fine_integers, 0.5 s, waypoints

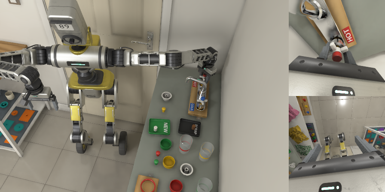R 388 -111 258, 0 0 -100, 0 -100 0, 110. L -27 731 72, 0 0 -100, -79 -62 0, 41. Camera 1117 371 1190, -66 -1 -75, -3 100 2
38811,-11068,25823,31414,-19,-13,11000,-2747,73149,7220,-28232,13774,9,4102

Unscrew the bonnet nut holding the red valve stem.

38838,-11082,25805,31415,-48,-20,11000,-2666,73080,7130,-31294,-2773,33,115
